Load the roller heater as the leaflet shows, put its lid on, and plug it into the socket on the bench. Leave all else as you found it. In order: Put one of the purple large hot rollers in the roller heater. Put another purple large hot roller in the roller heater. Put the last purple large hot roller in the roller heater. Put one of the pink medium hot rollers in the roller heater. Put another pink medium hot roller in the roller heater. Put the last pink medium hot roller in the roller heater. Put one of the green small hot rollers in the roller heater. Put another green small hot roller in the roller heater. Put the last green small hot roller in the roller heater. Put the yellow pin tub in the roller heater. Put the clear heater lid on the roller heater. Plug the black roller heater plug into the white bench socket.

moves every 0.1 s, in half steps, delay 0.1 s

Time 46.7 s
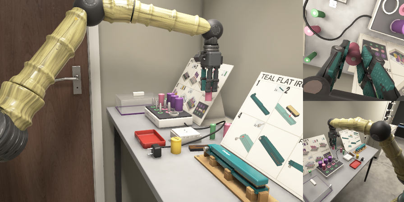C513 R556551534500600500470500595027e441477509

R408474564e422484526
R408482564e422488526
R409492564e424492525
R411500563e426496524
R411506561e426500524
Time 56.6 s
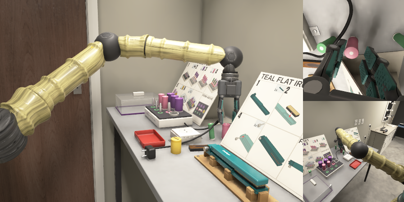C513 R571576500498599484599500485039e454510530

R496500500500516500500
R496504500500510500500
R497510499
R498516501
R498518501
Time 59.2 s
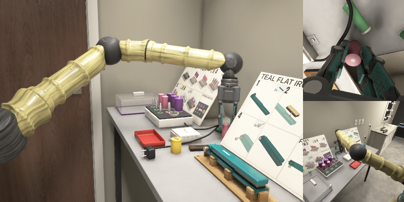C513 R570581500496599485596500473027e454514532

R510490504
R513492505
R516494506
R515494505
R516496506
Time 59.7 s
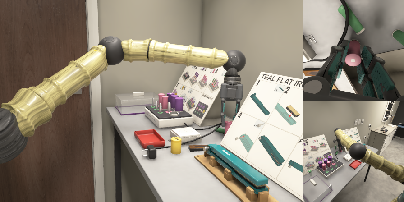C513 R573579501495599485596500473027e457514530

R516494506
R516490508
R516484506
R511468506
R504454505e505490491
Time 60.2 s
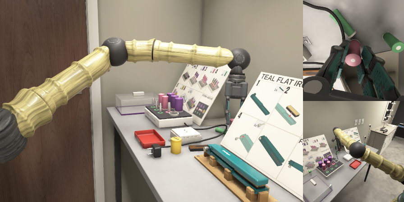C513 R578577503495599485596500473027e461515528

R500444504
R500446504
R502454504
R501468502
R499482503
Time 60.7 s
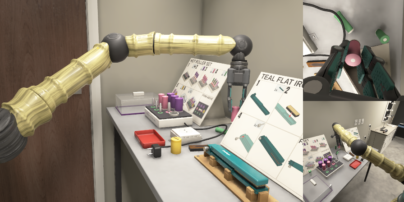C513 R579565504496599485596500473027e462511525

R498492501
hold
hold
R492494506500492500500
R481490512500484500500
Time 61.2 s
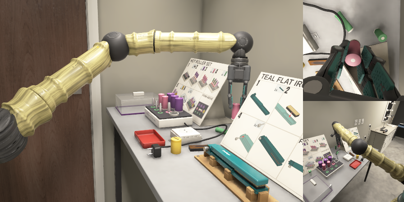C513 R579563505496599485596500474027e462510524

R472484520500476500500e466488518
R464480524500468500500e457484522
R461478527500464500500
R463478526500464500500
R463478526500464500500
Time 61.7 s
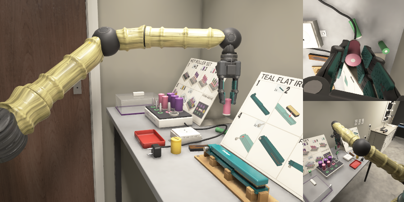C513 R571559511500599485600500501027e452505528

R461480527498464501500
R461480527500464500500
R464480528500464500500e452478509
R463480526500464500500
R462482529500464500500
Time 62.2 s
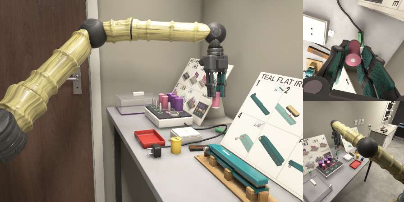C513 R561554518505599485594500535027e439497531

R463484526500464500500
R461484527500464500500
R461488527500464500500
R464488528500464500500e457480501
R464490528500464500500
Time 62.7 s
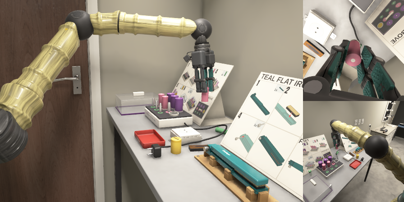C513 R551550525510599488576500564027e426490531

R464492528500466500500
R461492527501466502500
R461492527500464500500
R463496526500464500500
R463498526500464500500e464480491
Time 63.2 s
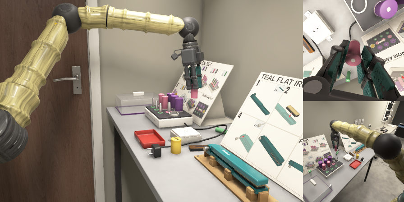C513 R541549533514599492551500586027e415483529

R463500526501464502500e464482491
R464500528500464500500
R462500529500464500500
R461502527500464500500
R461504527500464500500
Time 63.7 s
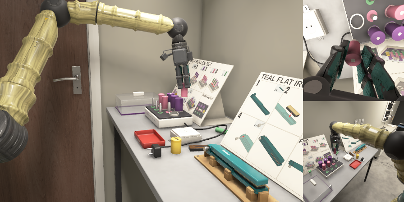C513 R531549540515599497519500598027e405478526

R464502528500464500500
R463502526501464502500e474482485
R463504526501464502500
R462506529500464500500
R465508525500466500500
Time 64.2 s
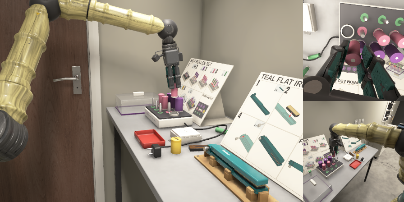C513 R522550547515599501488500599027e397472521

R475516517500476500500
R489524509500488500500
R495518504
hold
hold
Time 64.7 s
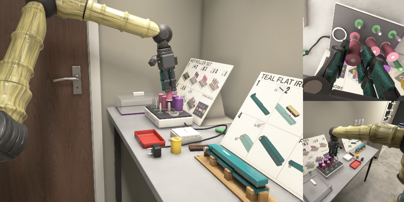C513 R517555551515599504470501595027e395470519

hold
R502506499
R502514499
R501520497
R499526498502500499500
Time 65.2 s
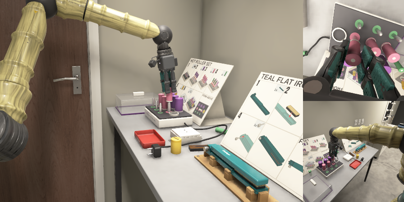C513 R517557551515599504470501595027e395470519

R500536500e506508510
R500546500e508514514
R500546500e509512511
R499536498e508510510
R497518499
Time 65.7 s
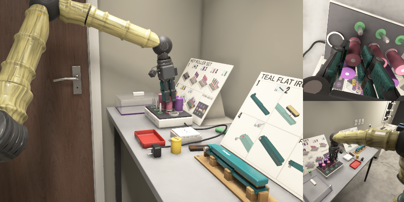C513 R517568551515599505470500595027e397473522

R498506501
hold
hold
R500502500500500500510
hold
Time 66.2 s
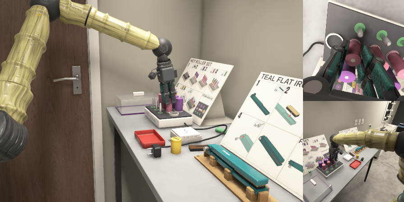C513 R517569551515599505470500595027e397473522

hold
hold
hold
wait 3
R500482500
R499464503
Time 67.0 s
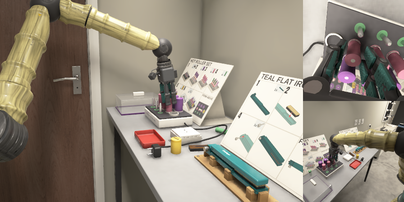C513 R517569551515599505470500595037e397473522

R498440516501500502500
R500426537500500504500e499498498
R502438566498500505500e511514515
R503462592497500508503e524528527
R504482604497500508500e537536532
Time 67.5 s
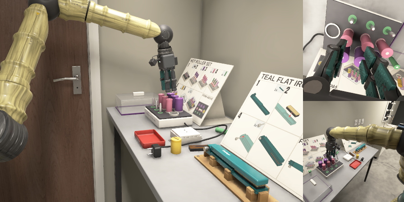C513 R517555558513599504470500595038e397473522

R503496605498500510504e542540534
R501510606499500509500e546546537
R503524605499500509506e548552538
R504538602499500507500
R502550594499500507500
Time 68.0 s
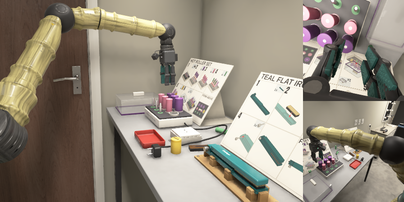C513 R518554587505600501470501595043e408485532

R500562574500500506500
R501566549500500504500
R500558526e513534521
R500542511e501520513
R497522503e498508505
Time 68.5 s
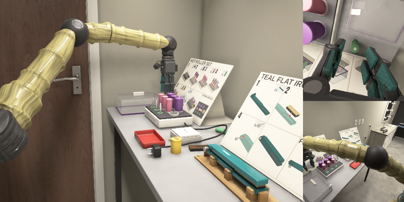C513 R518570604500600499470501595044e418498540

Re498500501
hold
hold
hold
hold
R499508498
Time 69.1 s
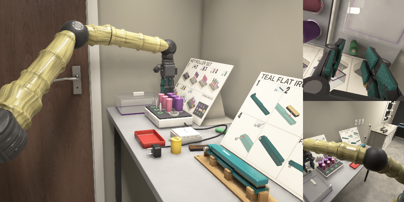C513 R518572604500600499470501595044e417499540

R499518498
R500530500
R498536501
R498532501
R498522501502498499500
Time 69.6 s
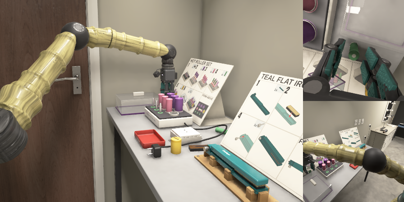C513 R518579604500600499470501595043e418500541

R499510498
hold
hold
R498498501500500500460
R498498501500500500460
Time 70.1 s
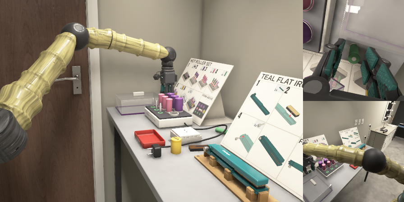C513 R518582604500600500469500595044e417501542

R500500500500500500460
R500500500500500500475
hold
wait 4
R499484498e496500502
R499466498
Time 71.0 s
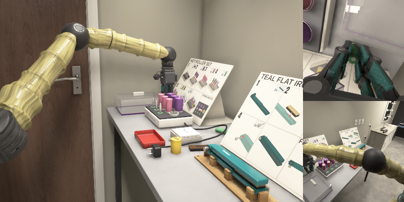C513 R518581604500600500469500595018e418501542

R497436499
R496412495
R489402483e490462476
R479408465e472456475
R465428443e451446471
